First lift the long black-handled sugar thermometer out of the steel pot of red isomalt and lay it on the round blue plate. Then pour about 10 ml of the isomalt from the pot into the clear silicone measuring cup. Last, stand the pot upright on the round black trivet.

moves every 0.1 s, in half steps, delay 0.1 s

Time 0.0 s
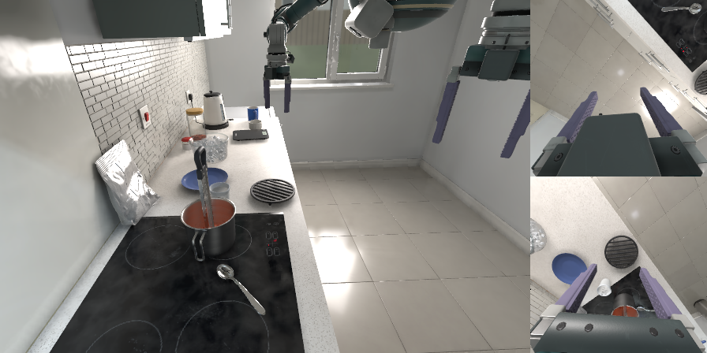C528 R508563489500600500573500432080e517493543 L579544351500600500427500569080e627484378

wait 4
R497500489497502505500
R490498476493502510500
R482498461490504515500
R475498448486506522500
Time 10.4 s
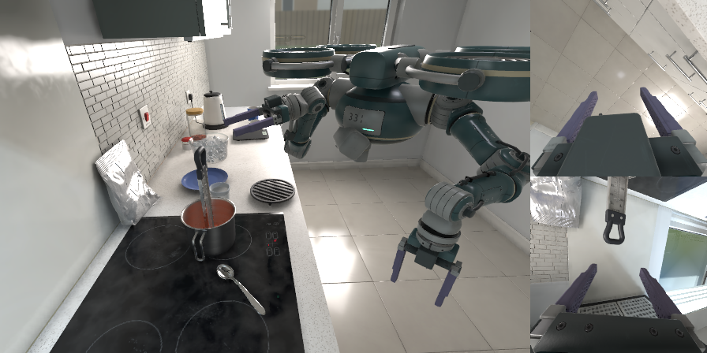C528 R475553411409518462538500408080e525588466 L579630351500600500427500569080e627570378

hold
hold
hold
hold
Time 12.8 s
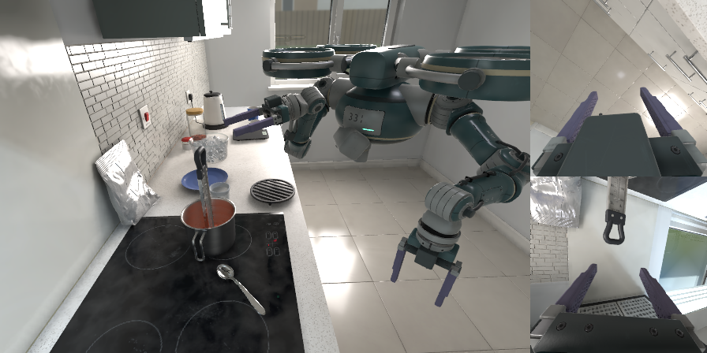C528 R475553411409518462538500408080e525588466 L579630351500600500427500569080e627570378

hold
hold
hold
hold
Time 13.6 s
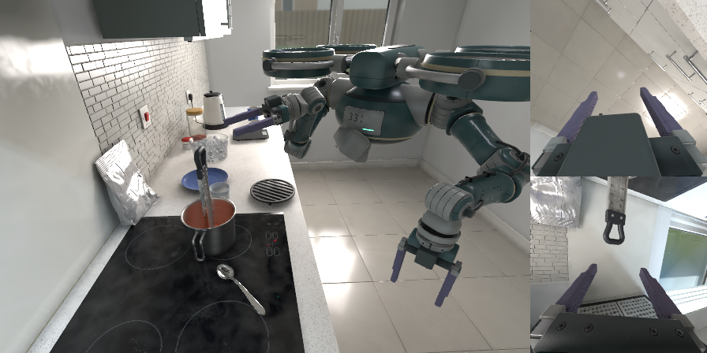C528 R475553411409518462538500408080e525588466 L579630351500600500427500569080e627570378

R496510498500506500500
R494522494501512498500
R489538492502520496500
R485550490501526494500
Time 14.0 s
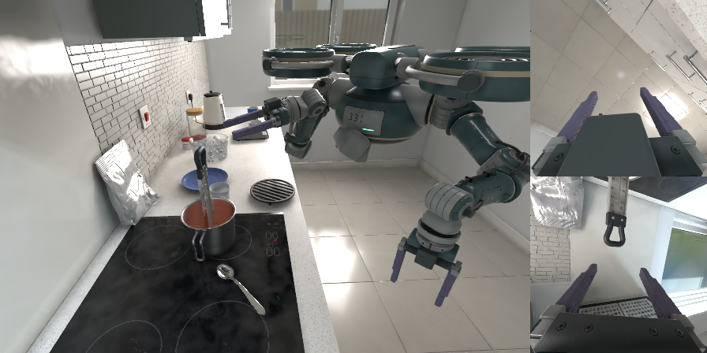C528 R474555410408518466535500406080e526588465 L579630351500600500427500569080e627570378

R483560489501532494500
R484566487501536494500
R484562487501534494500
R487554491501530494500
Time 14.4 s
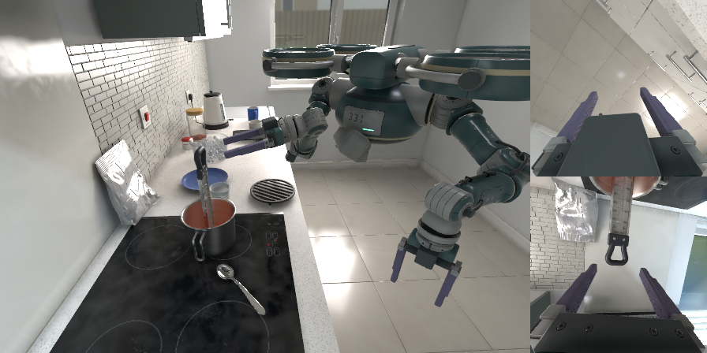C528 R471567408403522488512500401080e530586460 L579630351500600500427500569080e627570378

R490542493501522494500
R496528495500514496500
R496514498
hold
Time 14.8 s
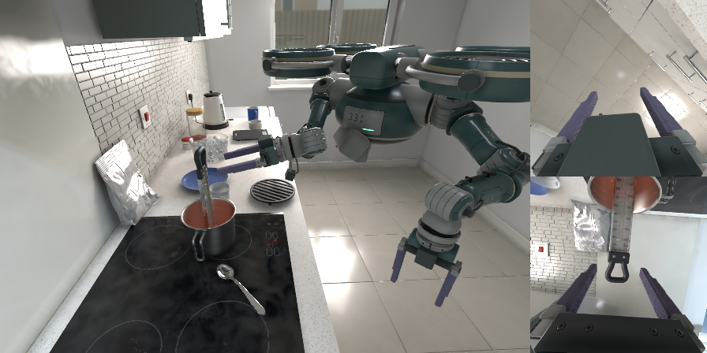C528 R468576406403526506494500400080e534579455 L579630351500600500427500569080e627570378

hold
hold
hold
hold
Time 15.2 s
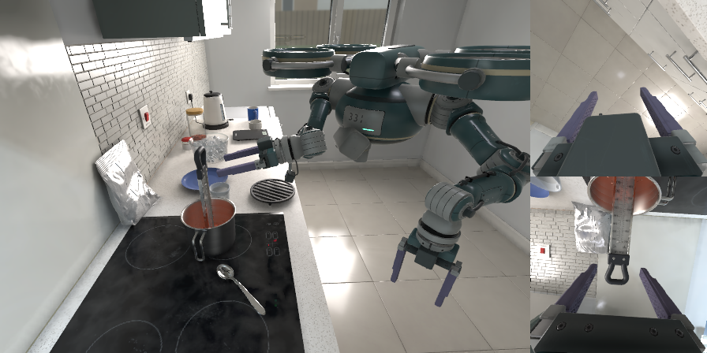C528 R468577406404526505494500400080e533579455 L579630351500600500427500569080e627570378

hold
hold
hold
hold
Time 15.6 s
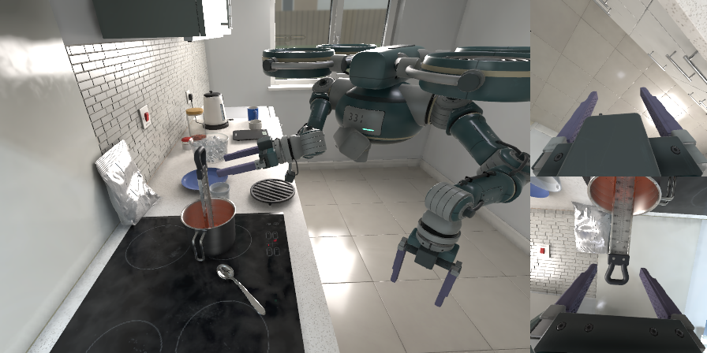C528 R468577406404526505494500400080e533579455 L579630351500600500427500569080e627570378

hold
hold
R486504501
R471510503
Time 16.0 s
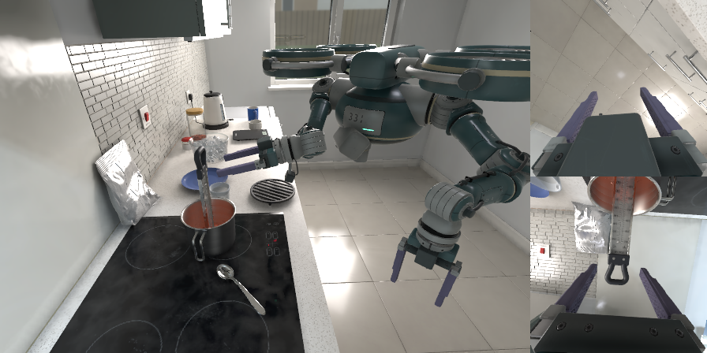C528 R468577406404526505494500400080e533579455 L579630351500600500427500569080e627570378

R455514503
R447516501
R446514503
R453512502
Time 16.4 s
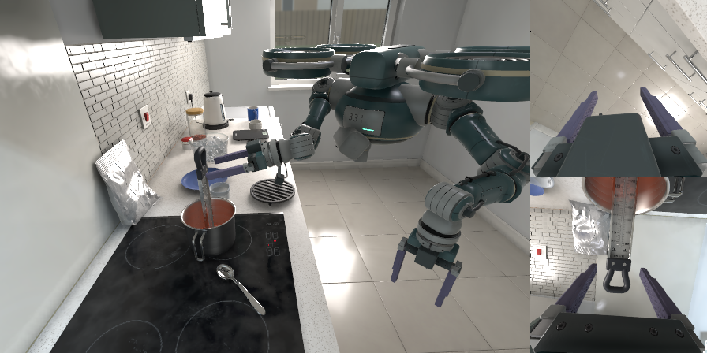C528 R460579407404526506494500400080e530578455 L579630351500600500427500569080e627570378

R462510503
R470508502
R482506500
hold
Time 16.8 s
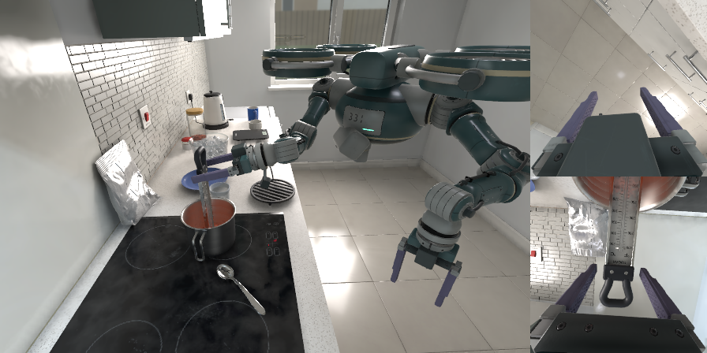C528 R451582407404526506494500400080e527575456 L579630351500600500427500569080e627570378

hold
hold
hold
R500500500500500500460
